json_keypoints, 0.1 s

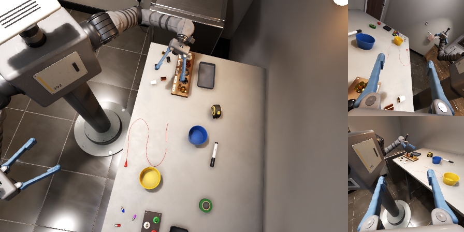R 340 -225 282, -9 96 -25, 99 11 3, 124. L 339 389 198, 50 -84 -21, -76 -55 36, 124. Camera 655 -17 1054, -16 30 -94, 66 74 12
{"right": {"points": [351.3, -340.3, 311.9, 268.4, -232.4, 279.2, 411.5, -217.0, 284.1]}, "left": {"points": [278.7, 489.7, 223.4, 284.4, 349.9, 223.4, 393.5, 428.5, 171.9]}}

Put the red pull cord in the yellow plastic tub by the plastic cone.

{"right": {"points": [351.3, -340.2, 311.9, 268.4, -232.3, 279.2, 411.5, -216.9, 284.1]}, "left": {"points": [279.1, 488.9, 223.3, 284.9, 349.0, 223.5, 393.9, 427.7, 171.8]}}
